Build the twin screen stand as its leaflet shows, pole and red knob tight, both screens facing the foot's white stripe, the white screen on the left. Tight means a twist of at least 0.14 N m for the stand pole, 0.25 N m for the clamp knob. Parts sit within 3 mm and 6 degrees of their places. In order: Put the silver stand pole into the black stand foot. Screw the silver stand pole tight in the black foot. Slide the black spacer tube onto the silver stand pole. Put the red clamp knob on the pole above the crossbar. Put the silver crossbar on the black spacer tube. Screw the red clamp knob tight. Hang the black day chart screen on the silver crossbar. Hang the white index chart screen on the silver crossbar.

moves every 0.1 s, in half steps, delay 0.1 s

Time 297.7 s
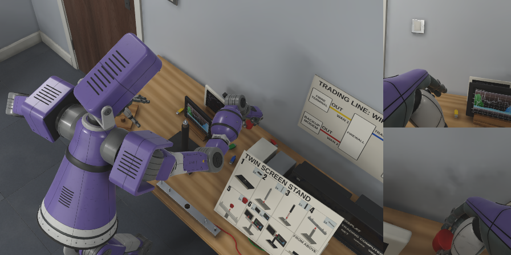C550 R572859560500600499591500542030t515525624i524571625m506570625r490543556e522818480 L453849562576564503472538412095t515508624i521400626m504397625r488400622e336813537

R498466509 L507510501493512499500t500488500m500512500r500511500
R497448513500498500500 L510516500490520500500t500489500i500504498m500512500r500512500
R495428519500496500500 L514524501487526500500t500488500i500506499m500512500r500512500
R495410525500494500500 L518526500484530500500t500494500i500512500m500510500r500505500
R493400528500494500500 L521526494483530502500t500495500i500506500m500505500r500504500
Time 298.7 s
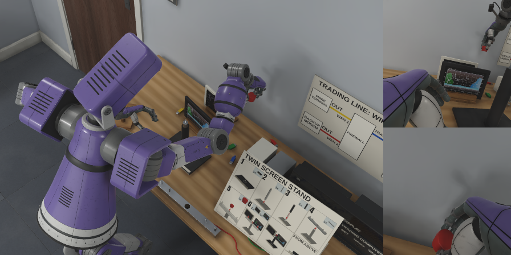C550 R571819567501600500585500553030t515525624i524571625m506570625r490543556e526801489 L464859550567565463439518423046t515482624i521422625m504421625r488419622e346810549

R519420446499474502500 L543506396498504519500e552518525
R523424431500470500500 L543504393498502519500m500499500e561534516
R523434421500466500500e545486441 L543504393500502518500e571546508
R519440417499464502500 L544504392500502518500e584556501
R506452423499464502500 L546504393500502518500e594560492
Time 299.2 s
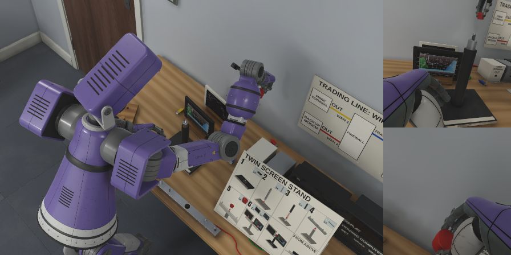C550 R575800549501600500567500574030t515525624i524571625m506570625r490543556e536797477 L474860522555574461436507424052t515486624i521420625m504420625r488419622e363819552

R490474433500464503500 L545504395499502520500e602560482
R473496444502464501500 L546502393500502518500e611560472
R460514452499466502500 L549502395502502517500e618556460
R454526465499470502500 L552502398505502517500e623550448
R456528475499476502500 L558498397510504516500e629542437
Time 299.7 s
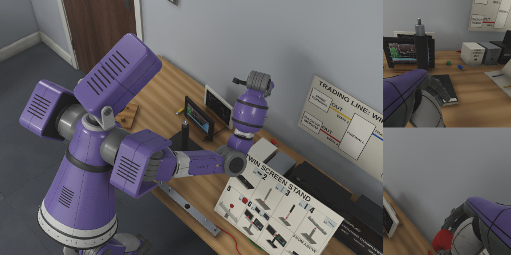C550 R568799536501600500543500590030t515525624i524571625m506570625r490543556e539802464 L485862495542582461434498425052t515486624i521420625m504420625r488419622e391834543

R467526483499484502500 L562496398513504516500e632532427
R480516489499490502500t500517496i498489497m501493497r500501500 L563494404514504514500e624518421
R488508496 L560496407514504514500
L554500418514504511500e578514404
L542506433511502509500e546518406
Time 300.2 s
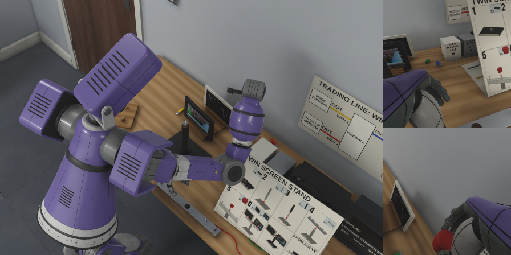C550 R563803533500600500535500594030t514524624i524570625m507569625r490543556e538806461 L499861471530591471432499427052t515486624i521420625m504420625r488419622e419839521

L531508453508502506500e522516422
Rt503518495i498490498 L518508471e506512448
L509508486e497510472
L504506495e496506486
hold
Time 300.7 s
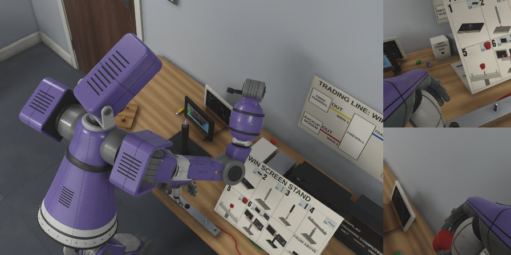C550 R563803534500600500535500594030t514525624i523570625m507570625r490543556e538806461 L504863464527593474431499428052t515486624i521420625m504420625r488419622e421842509

hold
hold
L499510502
L499522502t500498500i500503500m500503500r500503500e484510487
L500538500t500495500m500501500e472516477
L501546498500500500500t500498500i500502500m500502500r500502500e469518472
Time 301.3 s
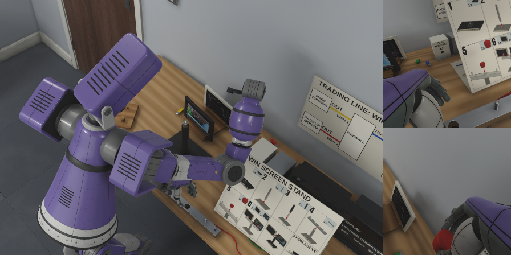C550 R563803534500600500535500594030t515525624i523571625m507570625r490543556e538806461 L504866464527593474431500428050t515486624i521421625m504421625r488421622e418844507

L500552500t500495500i500502500m500502500
L499550502t500498500i500502500m500503500r500503500
L500538500t500493500i500508500m500508500r500508500
L500524500t500489500i500512500m500512500r500512500
Lt500493500i500509500m500508500r500508500
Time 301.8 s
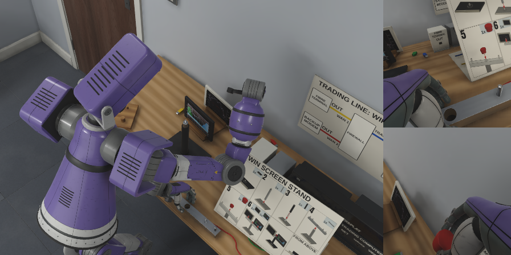C550 R563803534500600500535500594030t515525624i523571625m507570625r490543556e538806461 L504878464527593474431500428036t515479625i521427625m504427625r488427622e414846504

Lt500492498i500503499m500501499r500505500
Lt501481494i500508497m500502498r500502500
L498504499t503470489i500514495m500506497
Lt503470489i500517495m500508497r500505499
Lt503470488i499519494m501511497
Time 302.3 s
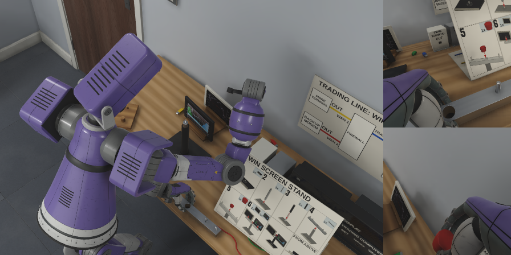C550 R563803533500600500535500594030t515525624i523571625m507570625r490543556e538806461 L504878464527593474431500428026t516473624i521431625m504431625r488431622e414846504

hold
hold
L498494499i500519494
L498484499
L500464500
L500448500t501471490i500518495m500509497r500505499e516494503
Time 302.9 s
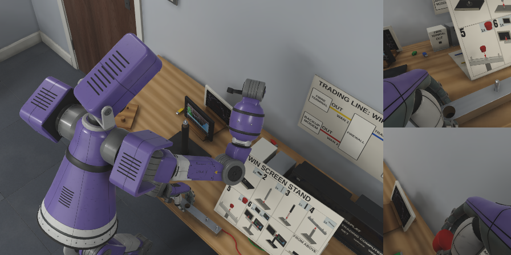C550 R563803533500600500535500594030t515525624i523571625m507570625r490543556e538806461 L504876464527593474431500428026t517473624i521432625m504432625r488432622e414846504

L500430500e522490502
L500426500t500473490e524490499
L500434500t500474490i499516495m500508497e524490496
L500452500t500475492i499515496m500507498
L500474500t500476492i499514496
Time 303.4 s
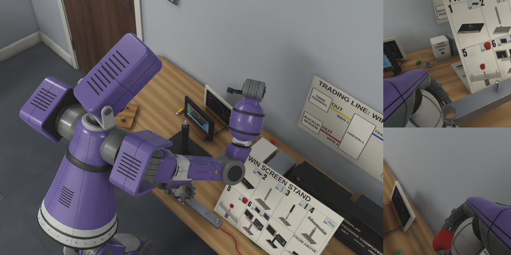C550 R563803533500600500535500594030t515525624i523571625m507570625r490543556e538806461 L504860464527593474431500427026t516473624i521432625m504432625r487433622e419844504

L500490500i500514496
hold
Lt500477493m501506498
Rt503517495m500494498
L498494509
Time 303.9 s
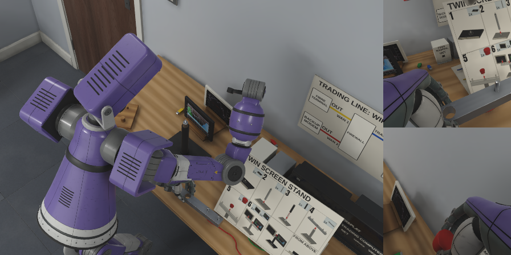C550 R563803533500600500535500594030t515525624i523571625m507570625r490543556e538806461 L504858464527593474431500427026t516474624i521432625m504432625r487433622e420844504

L495490519
L488484537
L483476553t499476492e487498541
L476468571501498498500e492484576
L472462585e494468606
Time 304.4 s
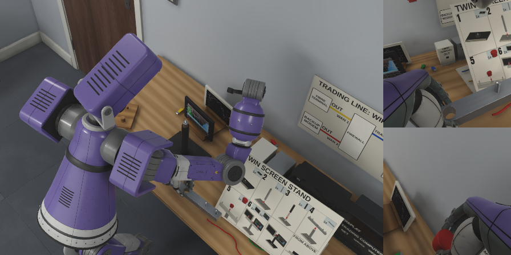C550 R563803533500600500535500594030t516525624i523571625m507570625r490543556e538806461 L501854473527593474431500427026t516474624i521432625m504432625r487433622e418843513

L470456594e483468603
R500500500 L469452598t500475492m500507498e473474584
L478448590e474478564
L489442584503502500500e486474555
L502434574503504500500e505468548
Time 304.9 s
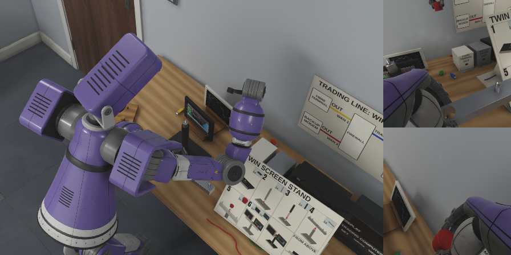C550 R563803533500600500535500594030t516525624i523571625m507570625r490543556e538806461 L495843496528592474432501427026t515474624i521432625m504432625r487433622e413835533

L513426567501506498500e518460548
L522422562501506498500e525436564
L525424564501506498500e520412583
Rt501517496i499489497 L520432573500506500500e501398594
L513444583500506500500e478412580
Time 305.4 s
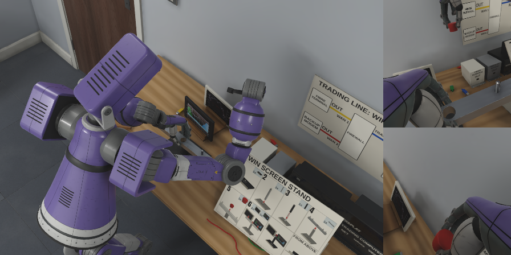C550 R563803533500600500535500594030t516525624i523571625m507570625r490543556e538806461 L500825513528593474428502431026t515474624i521432625m504432625r487433622e417818551

L502458587e464444553
L497476580501502498500e458472533
L495490563
L498498547
L499504527t499476492r501505498
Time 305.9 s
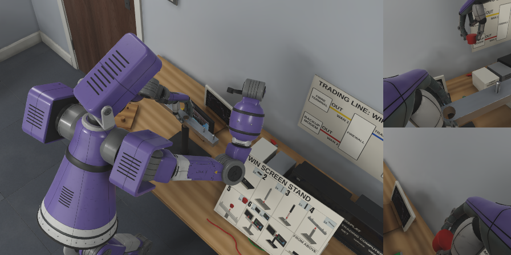C550 R563803534500600500535500594030t515524624i524570625m507570625r490543556e538806461 L500817532527593474426503433026t515474624i521432625m504432625r487433622e409809560

L497508513
hold
hold
hold
L500502500
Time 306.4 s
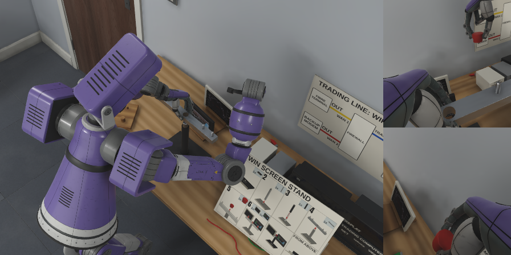C550 R563803533500600500535500594030t515524624i524570625m507570625r490543556e538806461 L500819535527593474426503433026t515474624i521432625m504432625r488433621e407810560

L500508500
L500516500497498500500
L500520500497496500500
L500520500
L500516500
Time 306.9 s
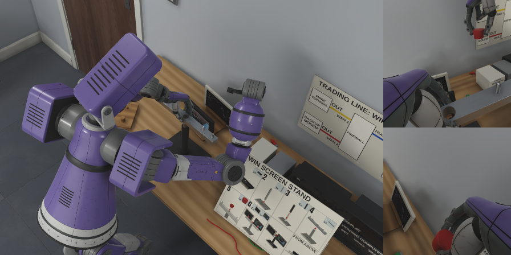C550 R563803533500600500535500594030t515524624i524570625m507570625r490543556e538806461 L500823535528592473427502432026t515474624i521432625m504432625r488433621e406812559

L500512500
L498512499
L498510499
L500508500
hold
